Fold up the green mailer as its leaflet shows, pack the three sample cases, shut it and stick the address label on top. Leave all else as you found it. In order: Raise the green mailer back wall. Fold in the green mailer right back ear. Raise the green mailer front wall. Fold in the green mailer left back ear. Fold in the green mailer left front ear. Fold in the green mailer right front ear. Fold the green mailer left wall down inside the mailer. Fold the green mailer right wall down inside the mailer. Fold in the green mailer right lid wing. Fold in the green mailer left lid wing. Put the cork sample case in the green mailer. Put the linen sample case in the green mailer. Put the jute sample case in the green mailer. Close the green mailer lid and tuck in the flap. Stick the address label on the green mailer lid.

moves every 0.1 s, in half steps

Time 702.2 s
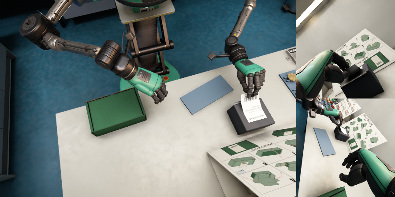C566 R501640317513599495594486468023t515528624i521565625m504566625r487566621l473568609e400615366 L592653320519557420487582556000t515458624i523447625m506448625r490460562l479461556e616627447

L502440488r500500497l500500498
L501434494l500500498
L499430502r500499498l500500498
L499430506
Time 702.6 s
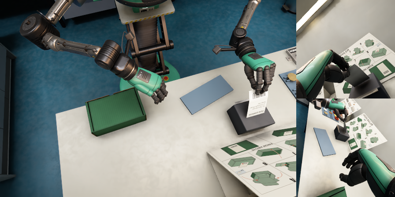C566 R501640317513599495594486468023t515528624i521565625m504566625r487566621l473568609e400615366 L592641317519557420487582556000t515458624i523447625m506448625r490460559l479461553e617623446

L499454506
L499482502r499499499l500499499
hold
hold
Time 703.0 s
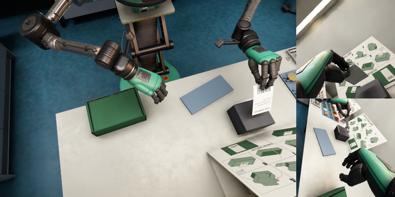C566 R501640317513599495594486468023t515528624i521565625m504566625r487566621l473568609e400615366 L592633318519557420487582556000t515458624i523447625m506448625r490459557l479460552e618621447

Lt501485494r500499499l500499499
B499496500
B498489501
B496480502
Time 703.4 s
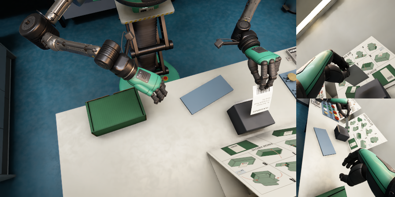C566 R500640317513599495594486468023t515528624i521565625m504566625r487566621l473568609e399615366 L591633318519557420487582556000t515458624i523447625m506448625r490458556l478459551e616621447

B494472502
B493465502
B492458502
B491453503
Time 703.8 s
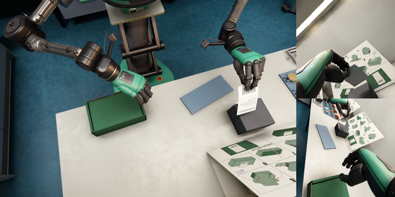C566 R486640316513599495594486468023t515528624i521565625m504566625r487566621l473568609e385615364 L577633318519557420487582556000t515458624i523447625m506448625r490458556l478459551e602621446

B490449503
B489447504
B489445504
L499498502 B489444504
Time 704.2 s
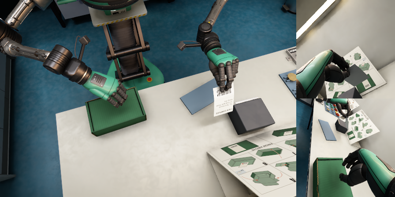C566 R464640314513599496594486469023t515528624i521565625m504566625r487566621l473568609e363615361 L555633317520557421486582556000t515458624i523447625m506448625r490458556l478459551e579621446

B489445503
B489447503
B490450503
B491454503
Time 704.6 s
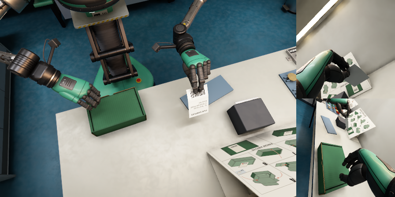C566 R444640312514599496594486470023t515528624i521565625m504566625r487566621l473568609e341615358 L535633316521557421486582556000t515458624i523447625m506448625r490458556l478459551e556621445

B492460502
B494467502
B495475502
B496482501
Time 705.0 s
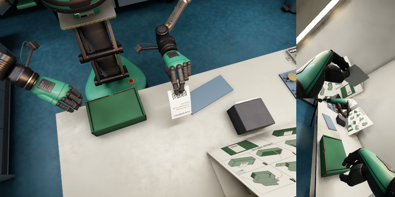C566 R428640311514599496595486471023t515528624i521565625m504566625r487566621l473568609e326615356 L519632315522557421486582555000t515458624i523447625m506448625r490458556l478459551e541621444

B498490500
hold
hold
hold
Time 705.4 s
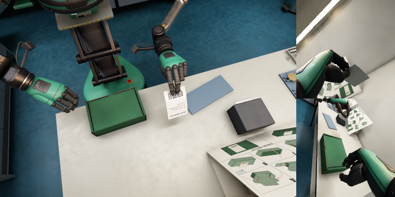C566 R425640310514599496595486471023t515528624i521565625m504566625r487566621l473568609e324615356 L516632314522557421486582555000t515458624i523447625m506448625r490458556l478459551e538621444

hold
hold
hold
Lt500485494r500499499
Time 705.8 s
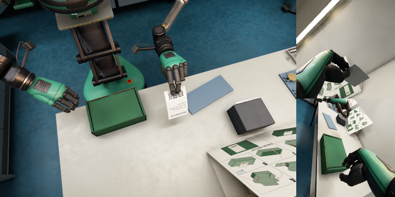C566 R426640310514599496595486471023t515528624i521565625m504566625r487566621l473568609e324615356 L517633314522557421486582555000t515458624i523447625m506448625r490458556l478459551e538621444

hold
hold
hold
R506504489500492500500 L460500499
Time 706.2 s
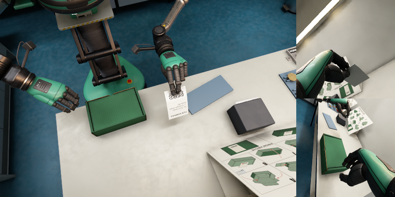C566 R426640310514599496595486471023t515528624i521565625m504566625r487566621l473568609e324615356 L517633314522557421485582555000t514458624i523448625m506448625r490457556l478459551e538621444

R514508478500486500500 L420504496500498500500
R518510471500482500500 L404506494
R519510469500482500500 L404506494e476538448
R518510471500482500500 L403504495500498500500e471536444
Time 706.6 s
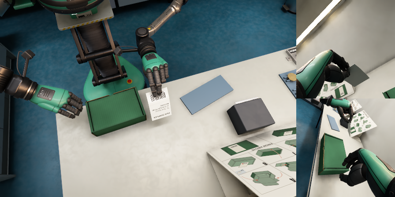C566 R429642305514599498597486482023t515528624i521565625m504566625r487566621l473568609e330617353 L499634313522557421485582555000t514458624i523448625m506448625r490457556l478459551e535628435

R517510473500482500500 L404504496e466538441
R517510473498482499500 L404504496e459540442
R517510473498482499500 L404504494e454540441
R518508471500482500500 L404504494500498500500e448536440
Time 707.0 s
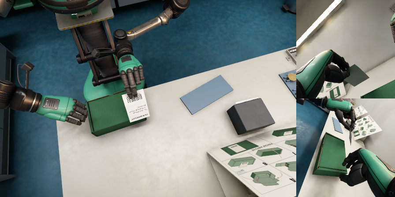C566 R432644300514599499599486494023t515528624i521565625m504566625r487566621l473568609e339618349 L481634313523557421484582555000t514458624i523448625m506448625r490457556l478459551e526636423

R518510471499482502500 L405506495e444534440
R518508471499484502500 L404504496e437532444
R516508475500484500500 L412504496e439528449
R511504483 L445500497500498500500e461514468
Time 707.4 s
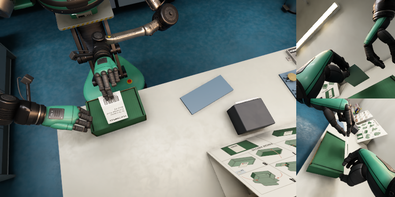C566 R436646293514599502599486508023t515528624i521565625m504566625r487566621l473568609e349617346 L459635312524557421484582555000t514458624i523448625m506448625r490457556l478459551e513643411

L479502500
hold
R499498502
L502498501
